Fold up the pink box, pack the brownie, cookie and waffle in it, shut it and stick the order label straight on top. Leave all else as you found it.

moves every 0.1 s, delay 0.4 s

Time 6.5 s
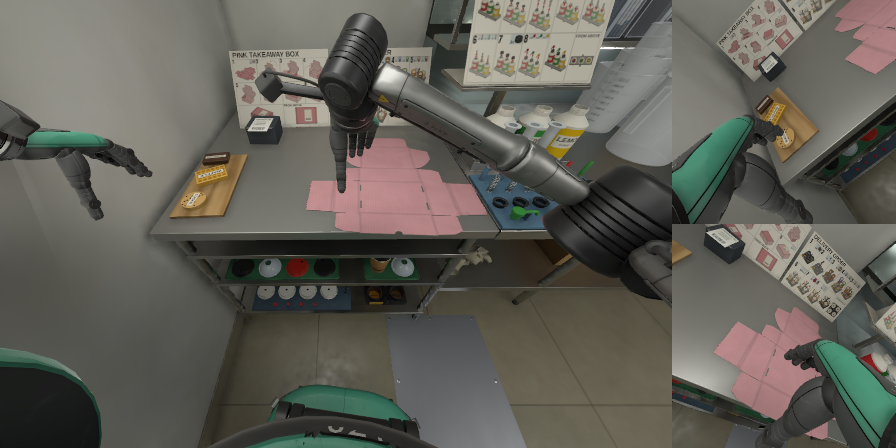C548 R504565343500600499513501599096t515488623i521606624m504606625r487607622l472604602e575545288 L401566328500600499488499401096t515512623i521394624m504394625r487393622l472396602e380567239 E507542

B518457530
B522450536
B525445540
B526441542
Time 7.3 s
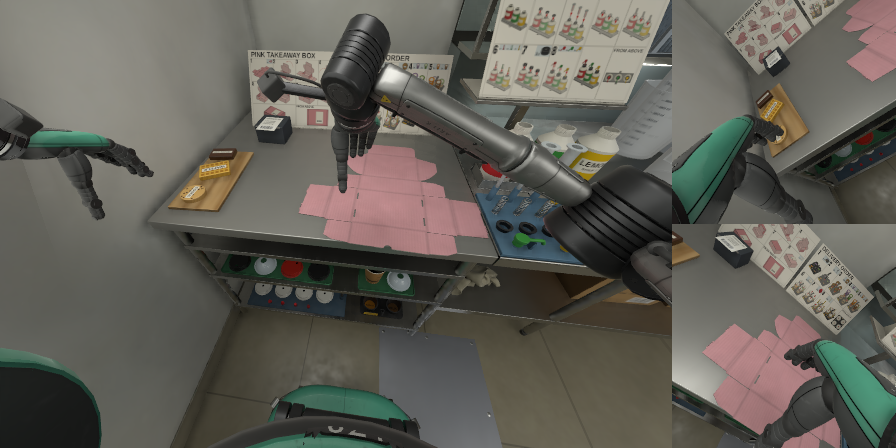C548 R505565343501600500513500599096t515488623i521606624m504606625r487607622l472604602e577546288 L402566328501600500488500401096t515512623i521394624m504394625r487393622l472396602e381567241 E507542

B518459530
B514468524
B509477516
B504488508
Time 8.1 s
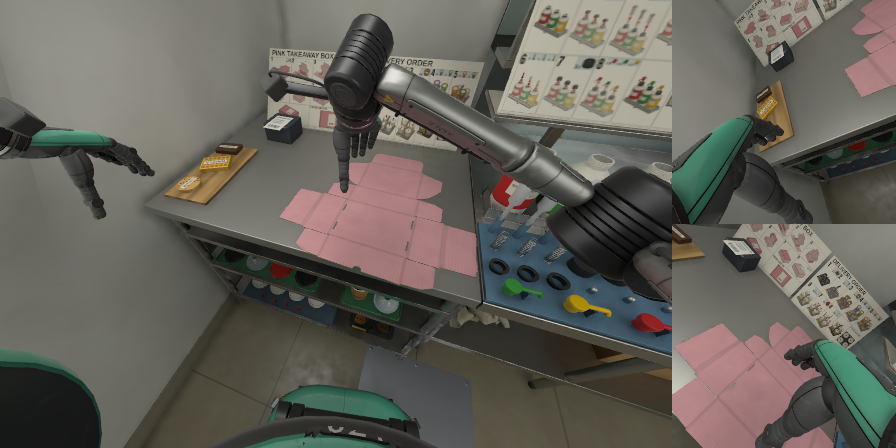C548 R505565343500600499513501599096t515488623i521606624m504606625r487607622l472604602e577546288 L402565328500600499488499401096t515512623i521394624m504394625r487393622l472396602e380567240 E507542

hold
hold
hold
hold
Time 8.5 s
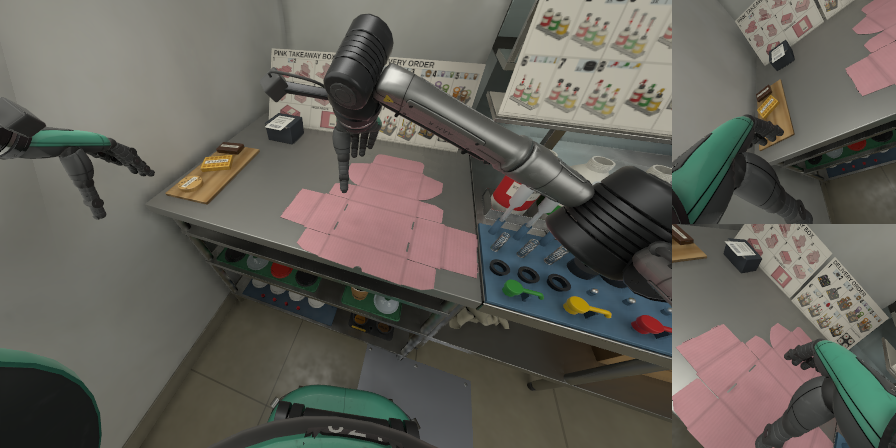C548 R505565343500600499513501599096t515488623i521606624m504606625r487607622l472604602e579546289 L402566328500600500488500401096t515512623i521394624m504394625r487393622l472396602e382567240 E507542

hold
hold
R501501501
R498502500499500503500
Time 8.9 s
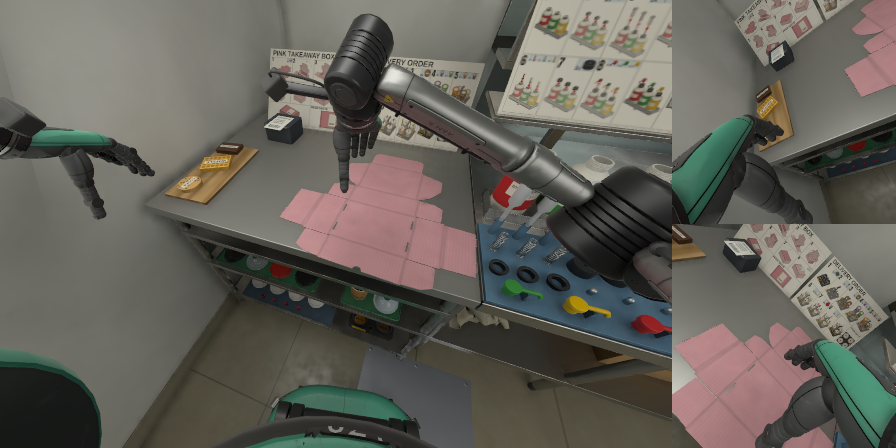C548 R505565343500600499513501599096t515488623i521606624m504606625r487607622l472604602e578546289 L402566328500600500488500401096t515512623i521394624m504394625r487393622l472396602e382567240 E507542

R494505499498499506500
R489507497497499509500e498505500
R484508495496499513500e499506499
R480508493495499517500e499510498
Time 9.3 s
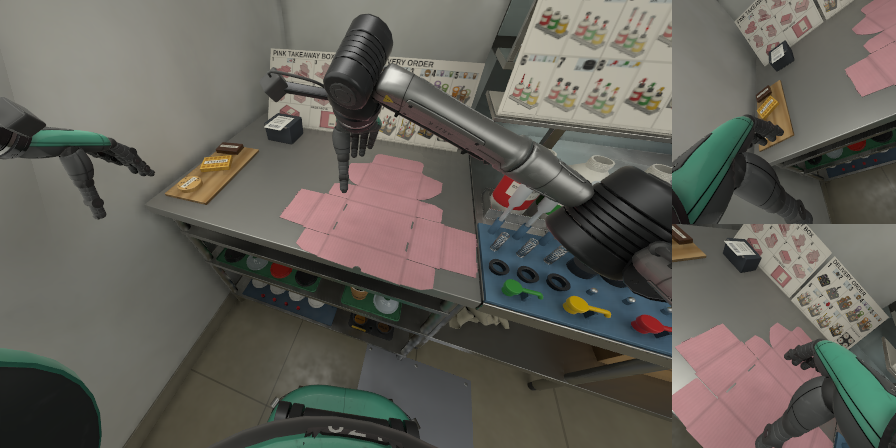C548 R505565343500600499513501599096t515488623i521606624m504606625r487607622l472604602e578546289 L402566328500600500488500401096t515512623i521394624m504394625r487393622l472396602e382567240 E507542

R476507491493499521500e500513497
R472506489491500525500e500515496
R469503486489501529500e501517494
R468497484487502532500e501519493
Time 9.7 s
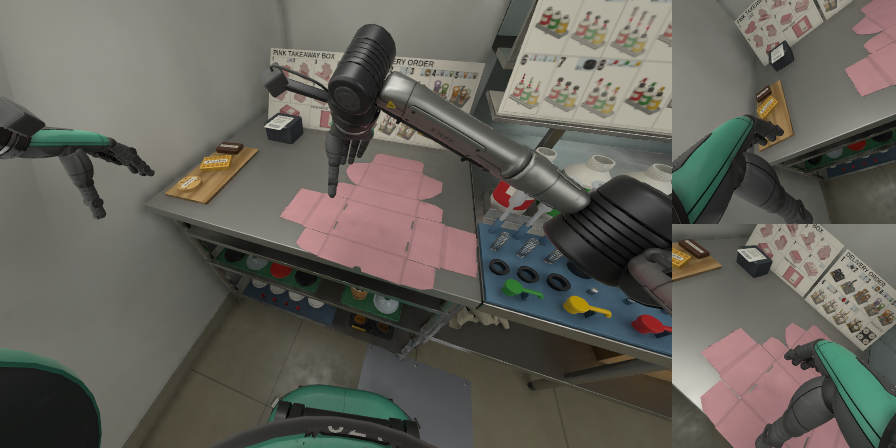C548 R498567341484599494510507599096t515488623i521606624m504606625r487607622l472604602e579548288 L402566328500600500488500401096t515512623i521394624m504394625r487393622l472396602e382567240 E507542

R468491483484503535500e502521491
R470483483480504539500e502522490
R475475484477506541500e503524487
R482468487474508543500e503525485
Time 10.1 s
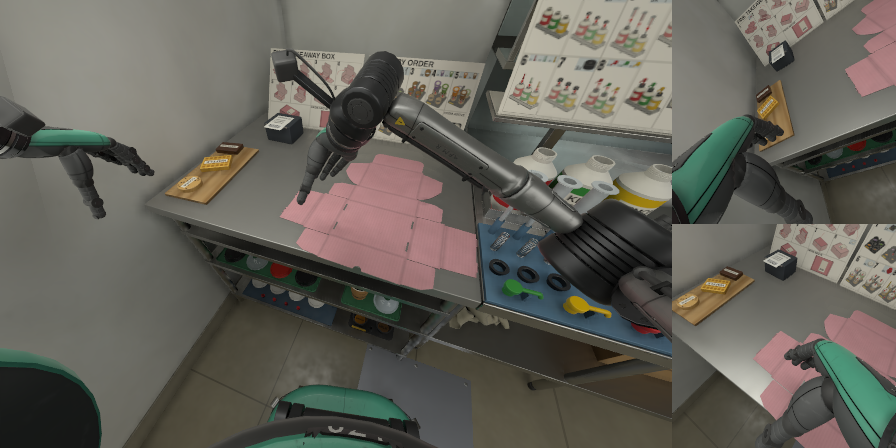C548 R484568335448584482505524597096t515488623i521606624m504606625r487607622l472604602e580555286 L402566328500600500488500401096t515512623i521394624m504394625r487393622l472396602e382566240 E507542

R490461493470509545500e503525483
R502457500467509547500e503526482
R515455509464510549500e504527479
R530458518461511550500e504527477
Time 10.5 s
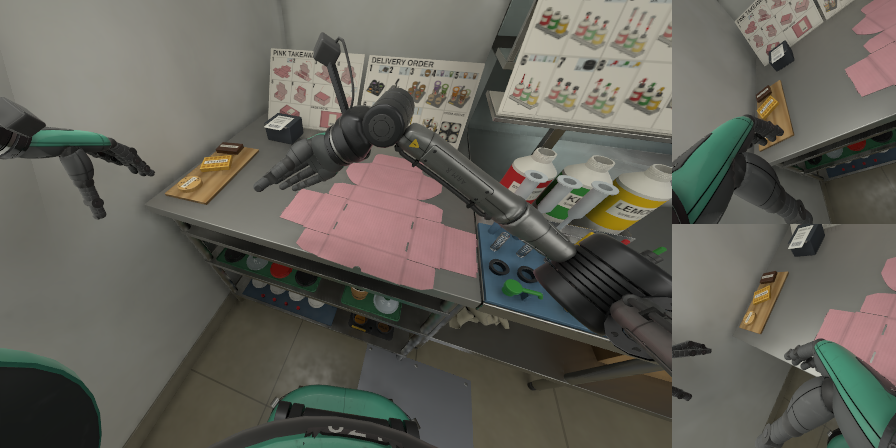C548 R470558327411534470490551585096t515488623i521606624m504606625r487607622l472604602e582565281 L402566328500600500488500401096t515512623i521394624m504394625r487393622l472396602e382567240 E507542

R544464526459511551500e504525475
R558475534457511552500e503524473
R570489539456512553500e503523471
R579506541456512554500
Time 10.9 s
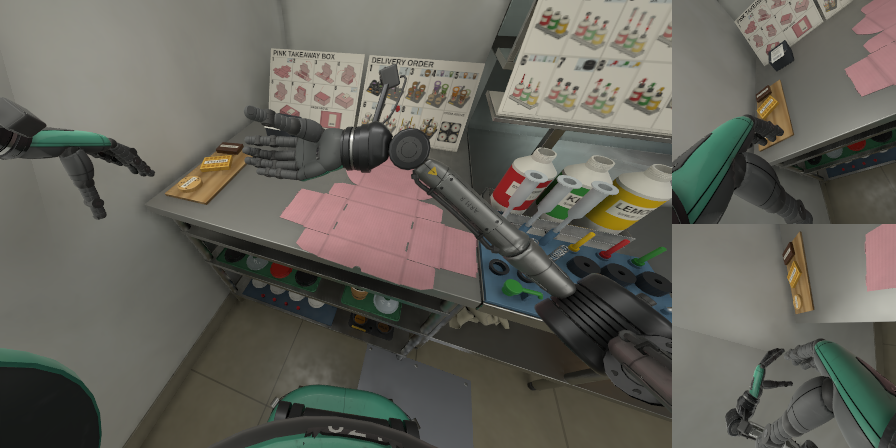C548 R471536329411456487457570558096t515488623i521606624m504606625r487607622l472604602e585575273 L402566328500600499488499401096t515512623i521394624m504394625r487393622l472396602e382567240 E507542

R586525540458513555500e504519469
R590544535459515555500
R590563526459517555500e503515466
R586576514461519554500e503512466
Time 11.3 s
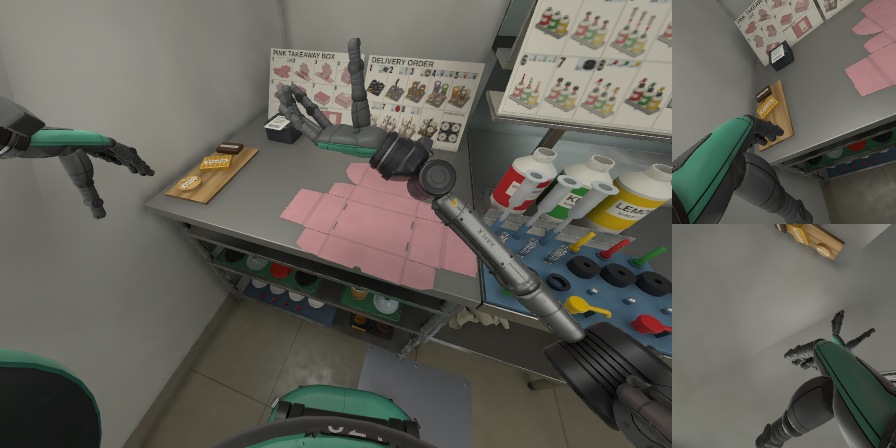C548 R499525345467416543417547529096t515488623i521606624m504606625r487607622l472604602e587586261 L402566328500600500488500401096t515512623i521394624m504394625r487393622l472396602e382566240 E507542

R580585501464521552500e502510468
R571586490466523551500e502507473
R560578484469525549500e503503483
R547561484472524545500e504499496
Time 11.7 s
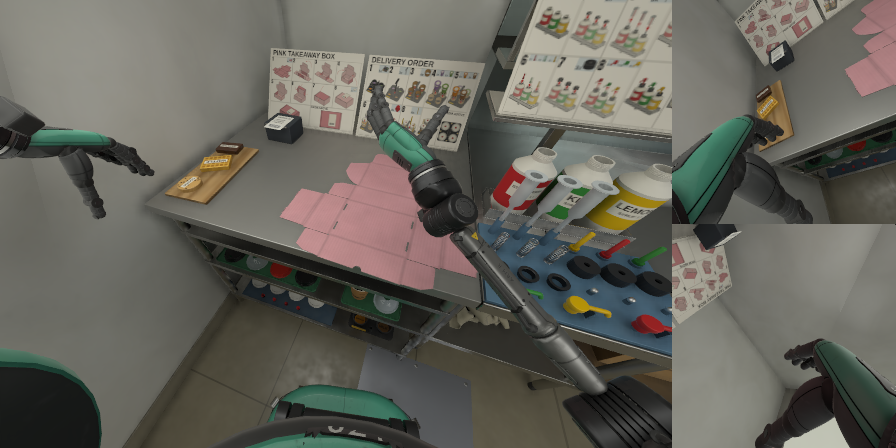C548 R539547359538460584408492538096t515488623i521606624m504606625r487607622l472604602e590593246 L402566328500600500488500401096t515512623i521394624m504394625r487393622l472396602e382567240 E507542

R533540487477521541500e505495508
R521520492481518536500e505492517
R512508494483515532500e505490522
R506502493484513529500e505489522
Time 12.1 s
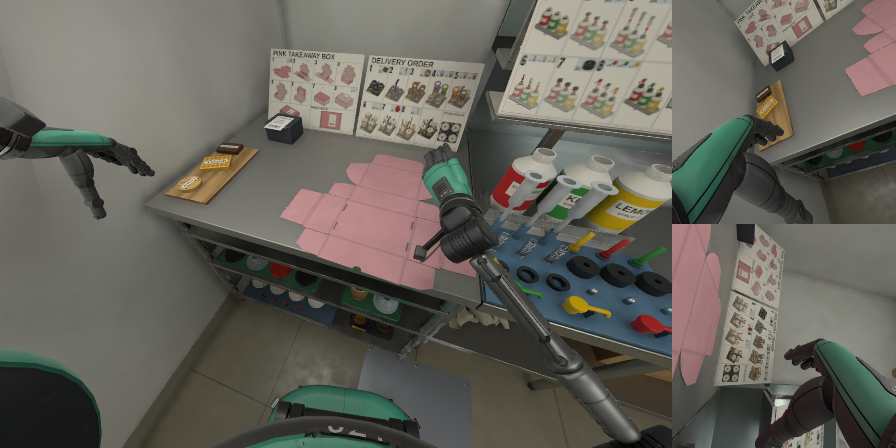C548 R568584354565539565447463576096t515488623i521606624m504606625r487607622l472604602e593595235 L402566328500600500488500401096t515512623i521394624m504394625r487393622l472396602e382567240 E507542

R501498491485511526500e505489520
R499495489486509522500e505488519
R498494488486508519500e506488517
R498493488487506516500e506488515
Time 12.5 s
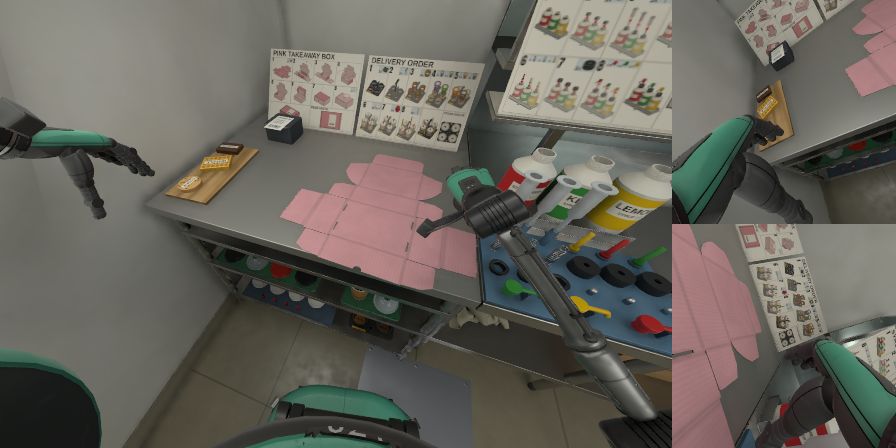C548 R575594348545583533487469594096t515488623i521606624m504606625r487607622l472604602e596592239 L402566328500600500488500401096t515512623i521394624m504394625r487393622l472396602e382566240 E507542

R498492488488503513500e506489512
R498492489490502511500e506490509
R500493490491501509500e506491507
R501494492493500506500e505492506
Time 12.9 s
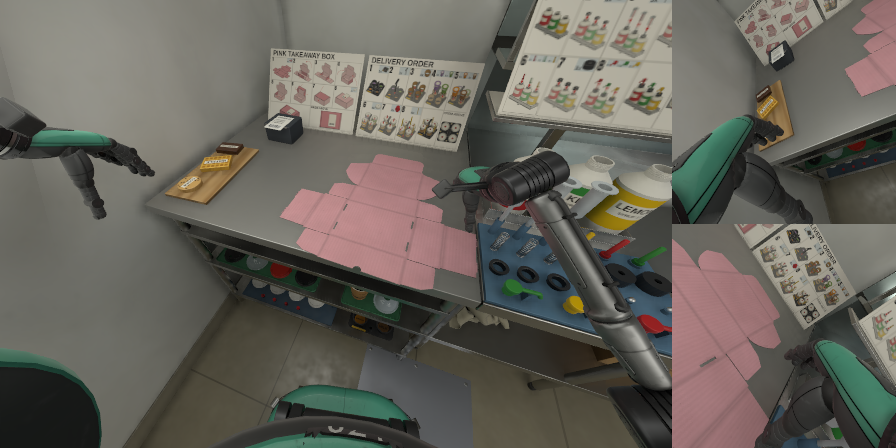C548 R573591342519598510508488599096t515488623i521606624m504606625r487607622l472604602e599587246 L402566328500600499488499401096t515512623i521394624m504394625r487393622l472396602e382567240 E507542

R501495493494499504500e504493504
R501496495495499504500e503494504
R501498497e502496503
R501500498498500502500e501498502
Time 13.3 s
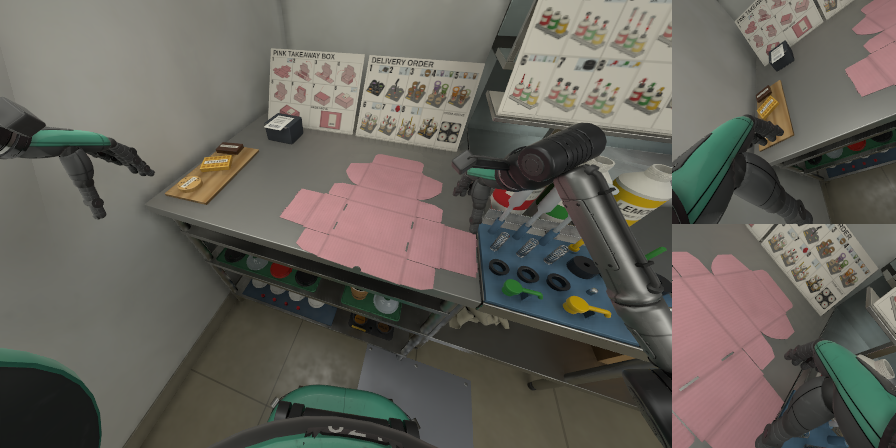C548 R572588337504600496511504599096t515488623i521606624m504606625r487607622l472604602e602582250 L402566328500600500488500401096t515512623i521394624m504394625r487393622l472396602e382566240 E507542

hold
R502501501
hold
hold
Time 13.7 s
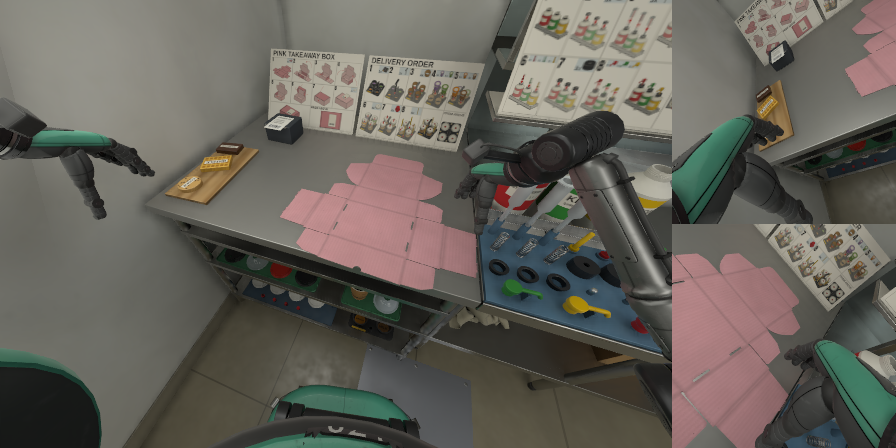C548 R571586334500600490510510599096t515488623i521606624m504606625r487607622l472604602e604580250 L402566328500600499488499401096t515512623i521394624m504394625r487393622l472396602e382567240 E507542

hold
hold
hold
R502502502
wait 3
R504506503 L519508512499502500500
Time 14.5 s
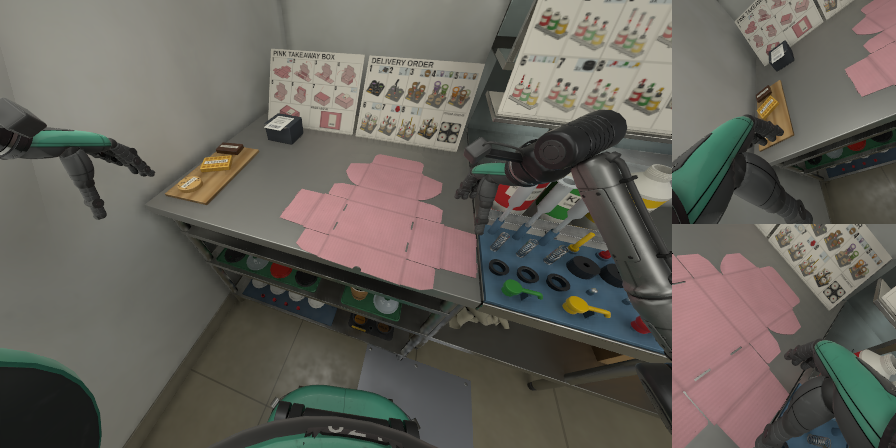C548 R571586334499599489510511599096t515488623i521606624m504606625r487607622l472604602e604580250 L402566328500600500488500401096t515512623i521394624m504394625r487393622l472396602e382567240 E507542

R506510506 L536515524499504501500
R507513508500500500500 L544518530499505501500
R507513508 L544518529499505500500
R506511506 L540517526499504500500e496474522
R506510505 L536515524500503500500e505496525
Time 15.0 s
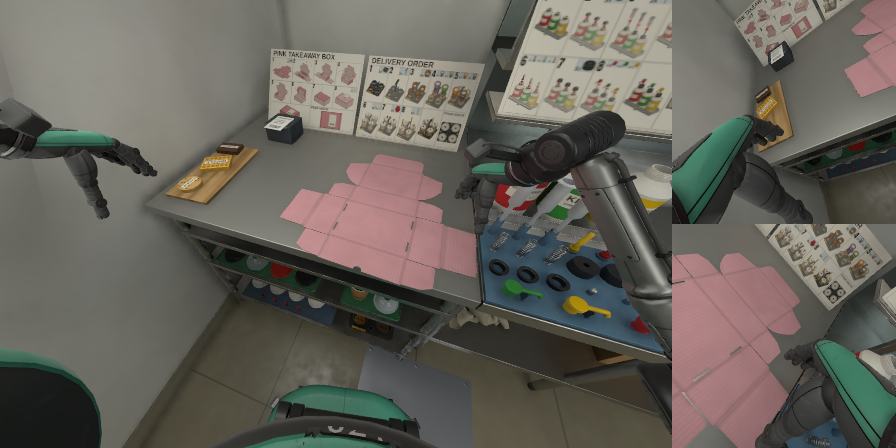C548 R572587335499599490509510599096t515488623i521606624m504606625r487607622l472604602e604580251 L405567330500600499487499401096t515512623i521394624m504394625r487393622l472396602e381565241 E507542

R506510505 L537515525500504499500e517521532
R506511507 L543517529499505499500
R507512508 L545518530499505500500
R507512508 L545518529499505500500
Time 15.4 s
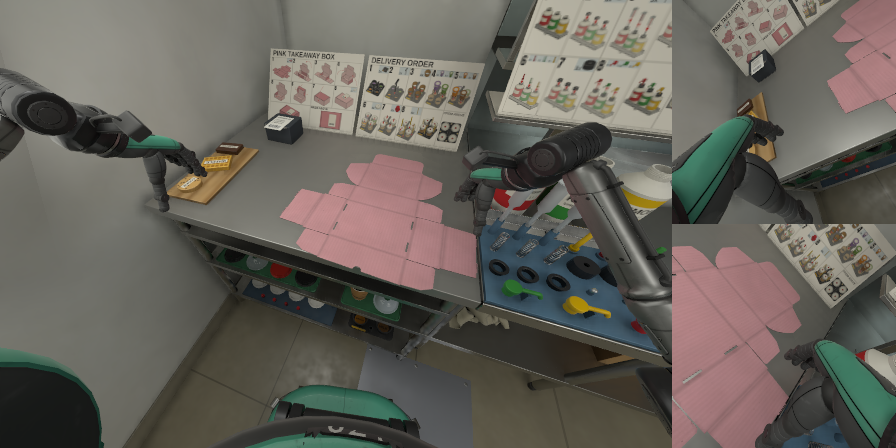C548 R574591337499599490509511599096t515488623i521606624m504606625r487607622l472604602e604580249 L422575340498600496480496402096t515512623i521394624m504394625r487393622l472396602e378551250 E507542

R506512506 L544519528500505500500
R505512505 L544519528500504500500
R505512505 L543519528499504500500
R504513505 L543519528499505500500
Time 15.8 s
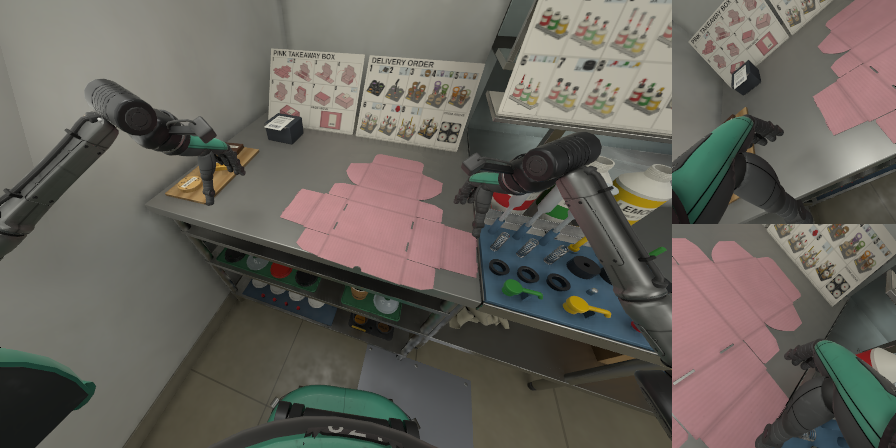C548 R577596339499599489509511599096t515488623i521606624m504606625r487607622l472604602e604581249 L438581351498600494474494404096t515512623i521394624m504394625r487393622l472396602e389562267 E507542

R504514504 L543519528499505501500
R503514503 L543519528500504501500
R502513502 L543519528500504500500
R501514501 L541520527500505500500
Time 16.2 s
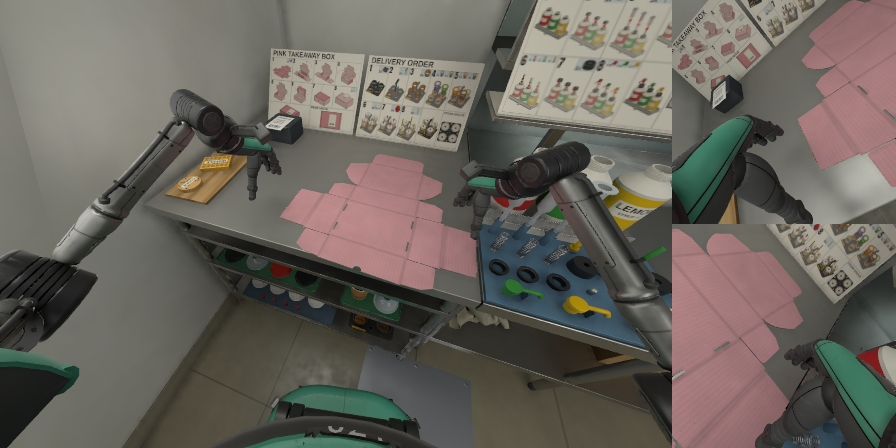C548 R579600342499599490509510599096t515488623i521606624m504606625r487607622l472604602e604581249 L457589363497600493468492406096t515512623i521394624m504394625r487393622l472396602e404569281 E507542

R501515501 L533527522500504500500
R501515501 L520538514
R501511501 L509536507
L503520503
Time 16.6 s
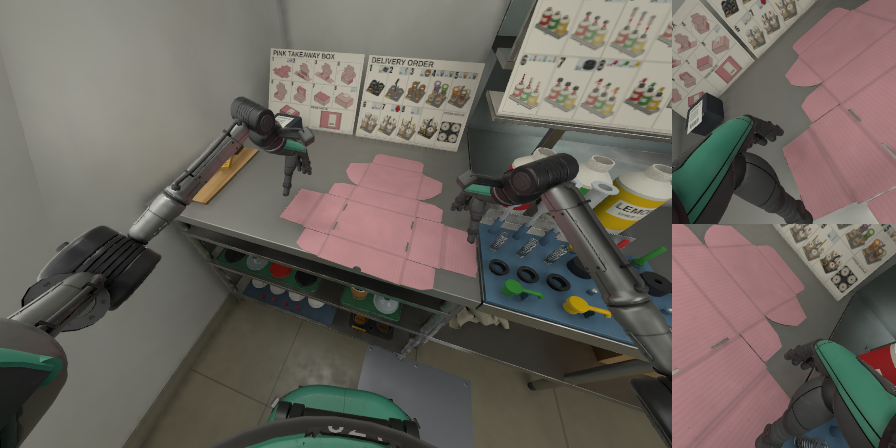C548 R579606343499599490509511599096t515488623i521606624m504606625r487607622l472604602e603583247 L475597374496599491461490409096t515512623i521394624m504394625r487393622l472396602e421569292 E507542

hold
L500501501500500500500
hold
R501502501
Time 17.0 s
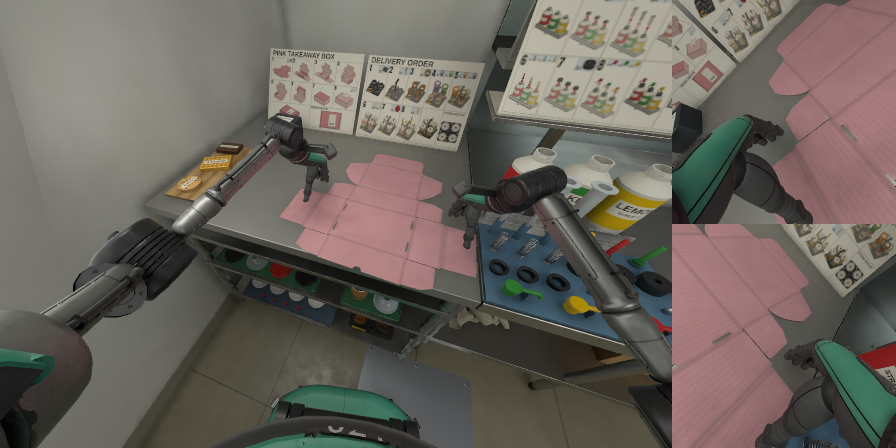C548 R579611343499599490509511599096t515488623i521606624m504606625r487607622l472604602e602584246 L484610380495599490458489410096t515512623i521394624m504394625r487393622l472396602e431570294 E507542

hold
hold
L502502502
hold
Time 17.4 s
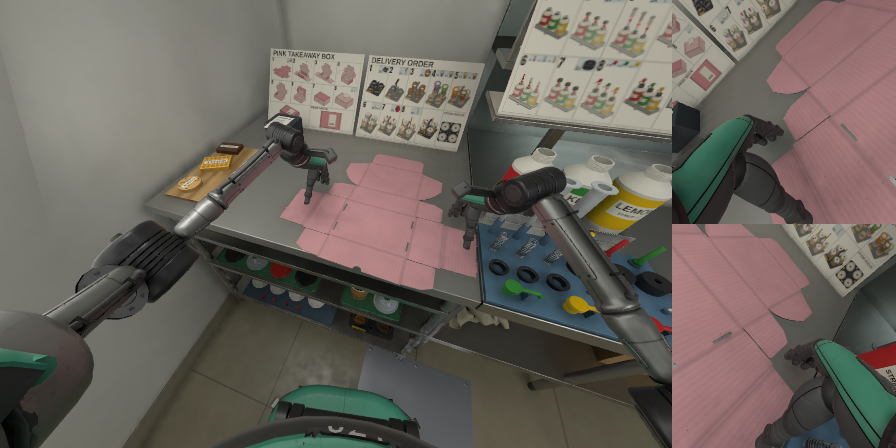C548 R579611343499599490510510599096t515488623i521606624m504606625r487607622l472604602e602584246 L484611381495599490458489410096t515512623i521394624m504394625r487393622l472396602e432571294 E507542

hold
hold
R501506500 L499506501
R501511500500499500500 L497511501
R502514499 L496513501
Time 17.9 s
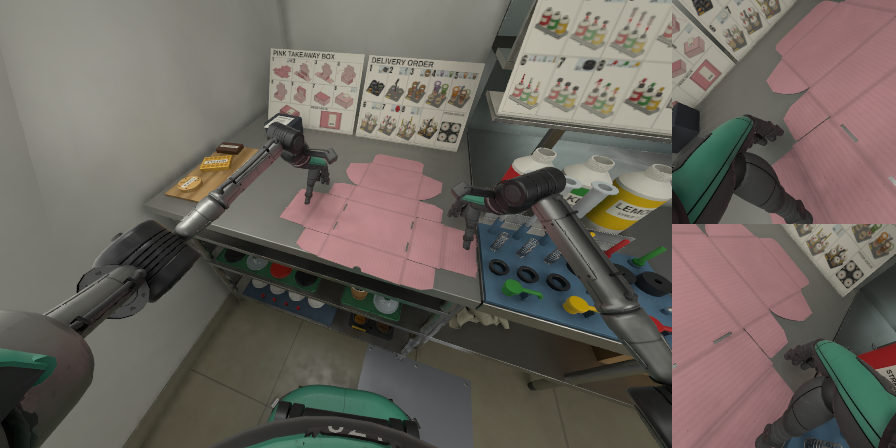C548 R579611343499599490510510599096t515488623i521606624m504606625r487607622l472604602e602584246 L484611381495599490458489410096t515512623i521394624m504394625r487393622l472396602e432571294 E507542

R502513499 L497512502
R502508500 L499508501
hold
L501501501
hold
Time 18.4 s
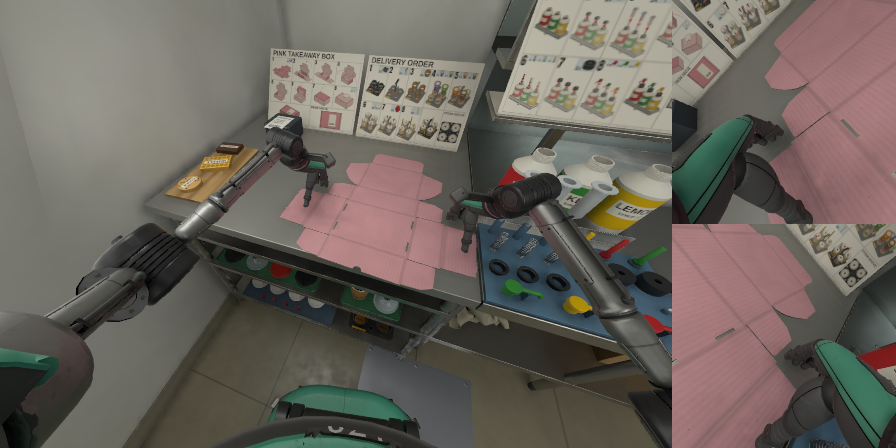C548 R579615342499599490509510599096t515488623i521606624m504606625r487607622l472604602e602585244 L483615381495599491458489410096t515512623i521394624m504394625r487393622l472396602e432572293 E507542

hold
R501502501 L501502501
R501503501 L501503501
R501504500 L501504501
R501504500
R501505501 L501504500
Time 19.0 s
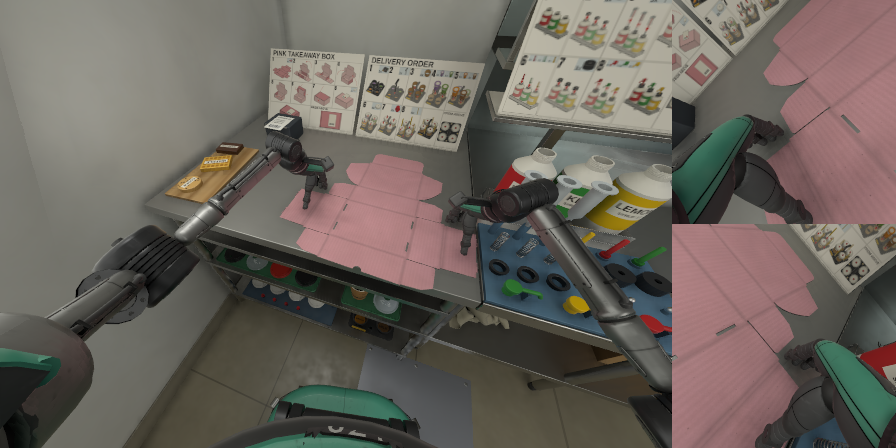C548 R580616342499599490509510599096t515488623i521606624m504606625r487607622l472604602e602585244 L482617381495599490458489410096t515512623i521394624m504394625r487393622l472396602e431572293 E507542

hold
R501504501 L501504501
hold
hold
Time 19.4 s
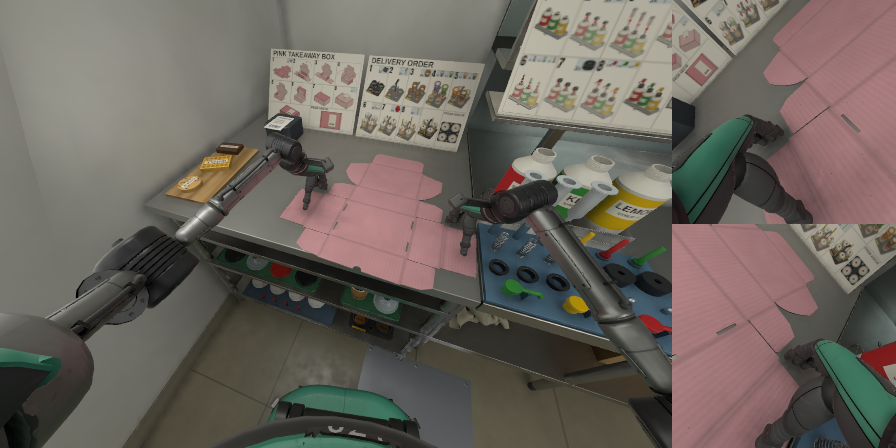C548 R580617342499600490509510599096t515488623i521606624m504607625r487607622l472604602e602585244 L482617381496599491458490410096t515512623i521394624m504394625r487393622l472396602e432573293 E507542

R501504501m500499501 L501504501
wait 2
R499504500 L502504499
R495503498498500500500 L503503494
R489503495497500501500 L499503490498500501500m501501501
R484503494m502498501 L491502489
R480503493m502497501 L482503489m501503501
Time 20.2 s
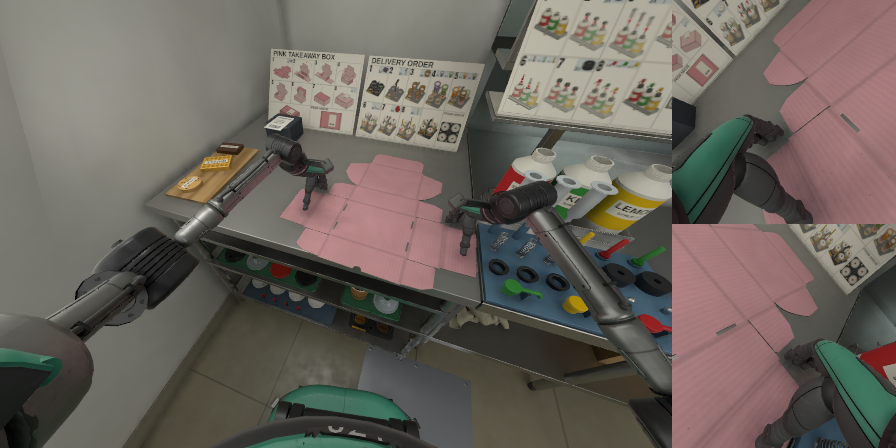C548 R580617342499600491509509599096t515488623i521606624m504607625r487607622l472604602e602585243 L482617381496600492458491410096t515512623i521394624m504393625r487393622l472396602e431573293 E507542

R477503492 L477503490
R475503492 L475503490498499500500m500503501
R474503492 L474503489
R474503492m501498500 L473502488m499504501
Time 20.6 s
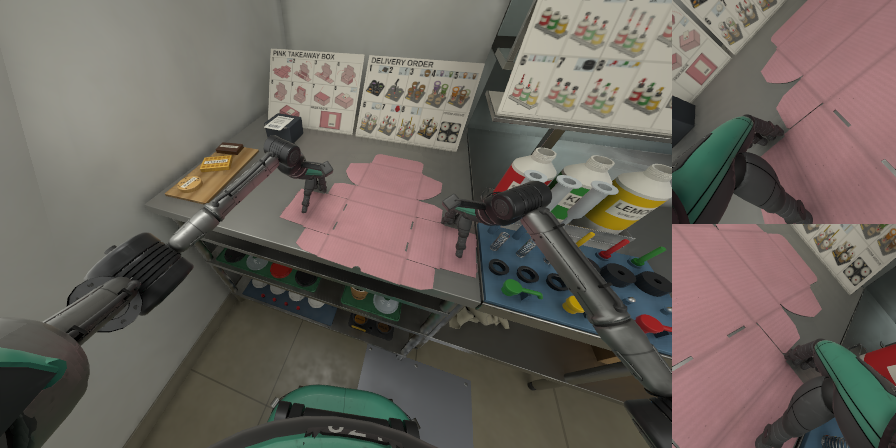C548 R575617340499599490509510599096t515488623i521606624m503608625r487607622l472604602e601586243 L481617377495600491458490410096t515512623i521394624m504391625r487393622l472396602e428575291 E507542

R473503491499499500500 L472502488
R472503491 L471502488
R472502491m501499500 L471502488
R472502491498499501500 L472502489499499501500m499502500
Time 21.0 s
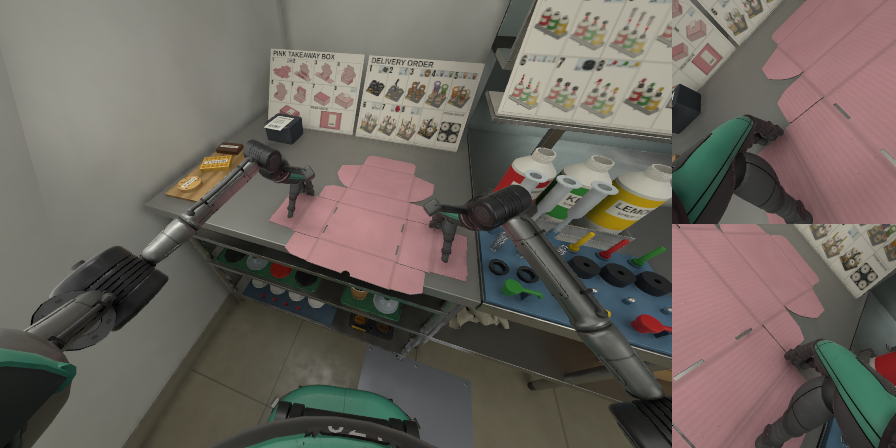C548 R565617337499599490509510599096t515488623i521606624m504606626r487607622l472604602e598589243 L471617373496600491458490410096t515512623i521394624m505392625r487393622l472396602e418576285 E507542

R474502492m501500500 L473501489
R475502493499499500500 L474501489
R477503493 L476501490
R479502493 L480502492m500500499
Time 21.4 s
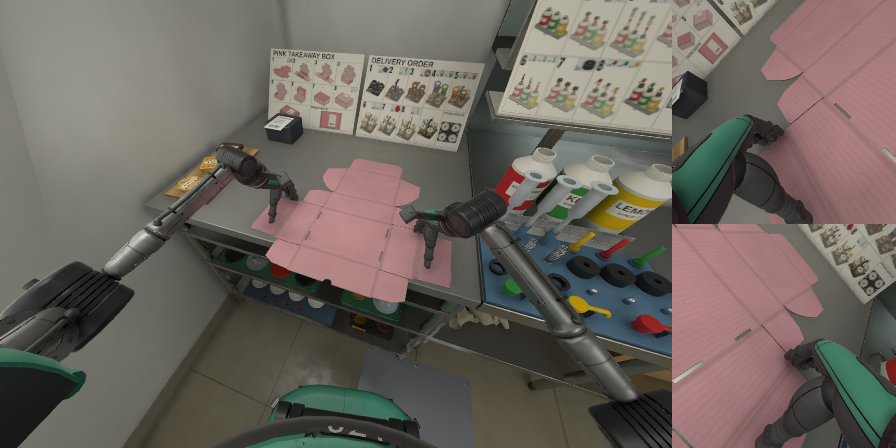C548 R553617332500599490509510599096t515488623i521606624m504605625r487607622l472604602e594591244 L458617367496599491458490410096t515512623i521394624m504394626r487393622l472396602e408576279 E507542

R483502494 L483502493499499500500m501499500
R489502497499499501500 L489502496
L496502499
R500502501m501500501
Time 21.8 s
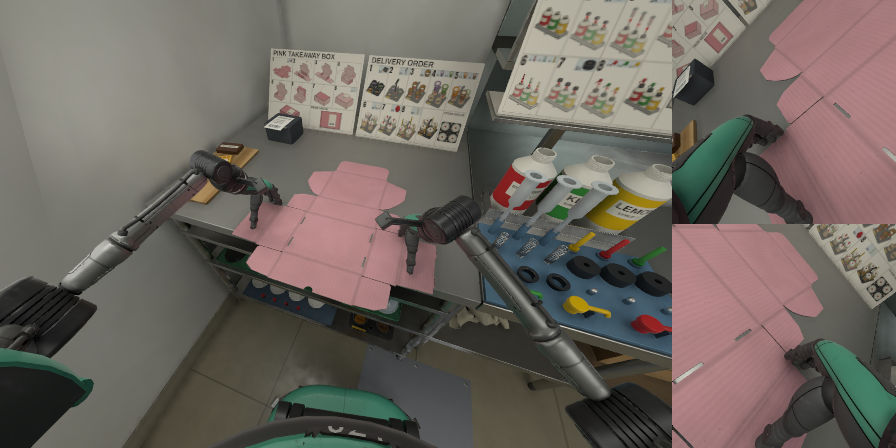C548 R542617329500599489508511599096t515488623i521606624m504606625r487607622l472604602e590593245 L447617362495599491459489409096t515512623i521394624m503395626r487393622l472396602e400574272 E507542

L501502501
Ri500499500
R501492502 L501492502
R502474505m501501500 L502473505m499501500
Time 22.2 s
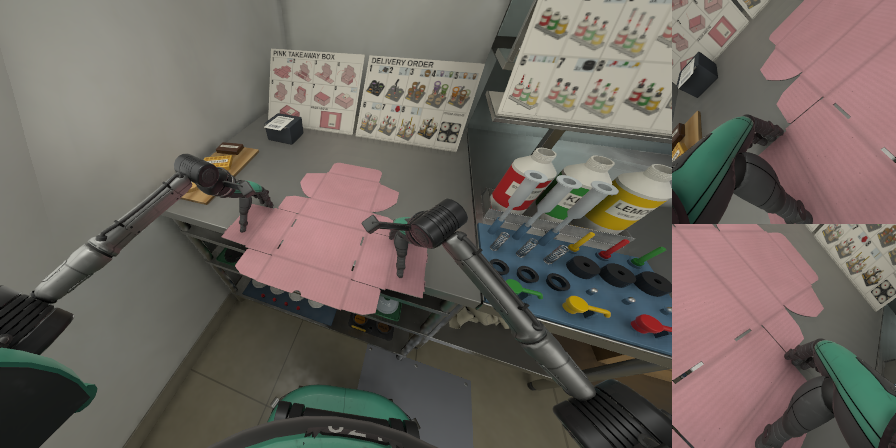C548 R537617327499599489507511599096t515488623i521606624m504606625r487607622l472604602e587595246 L442617360496599490460489409096t515512623i521394624m504393625r487393622l472396602e396573269 E507542

R503469506i500501500m500501500 L503468506
R502484503m499500499 L503483503m500499500
R502497501
L501500501
hold
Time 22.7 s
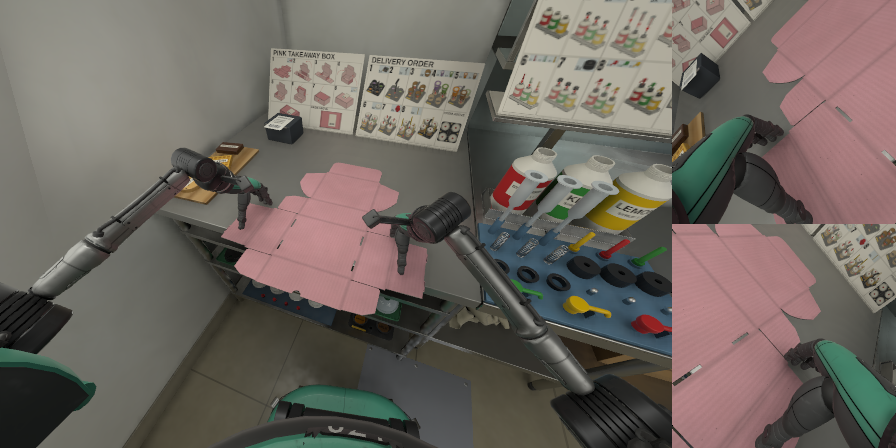C548 R537611328499599489507511599096t515488623i521605624m505606626r487607622l472604602e587594248 L442612360495599490460489409096t515512623i521394624m504394626r487393622l472396602e396571270 E507542

R501499501 L501498502
R501492501e488498497 L501492502e502496496
R501487501501500500500e481494494 L501486501e505493495
R501488501e481493493 L501487500e505492494
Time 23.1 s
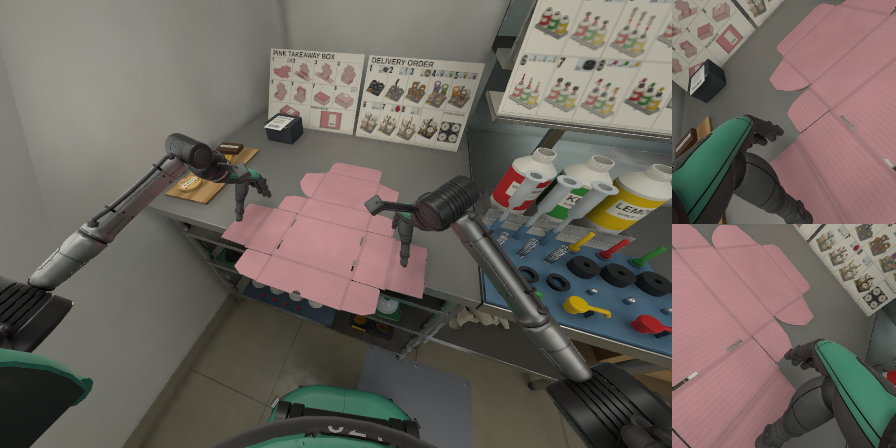C548 R537607328499599488507512599096t515488623i521606624m504606625r487607622l472604602e586593250 L442607361495599490460489409096t515512623i521394624m504393626r487393622l472396602e397570272 E507542

R502498500499500500500e483500495 Le504499495
Re488503498 L501503501
hold
hold
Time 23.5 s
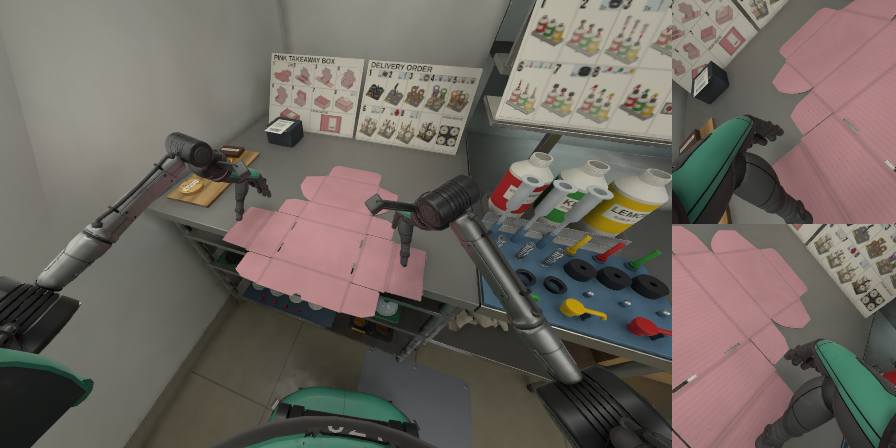C548 R537606329499599489507511599096t515488623i521606624m504606625r487607622l472604602e583595250 L442606362495599490460489409096t515512623i521394624m504393626r487393622l472396602e398572272 E507542

hold
hold
Lr500501500
Li501500500r500518501l500505503
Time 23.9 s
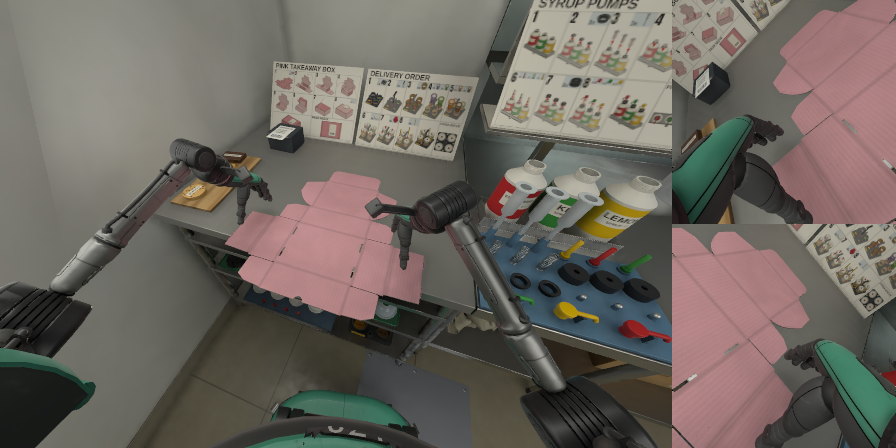C547 R538608330499599488507512599096t515488623i521606624m504606625r487607622l472604602e579597249 L442608363495599490460489409096t515512623i521394624m504393626r487393622l472396602e400574273 E507542

Li502500500m501500500r501548490l503533506
Li502500500m502500500r502562461l507560489
Lr502542450l507556460
Li501500500r501516459l502528455
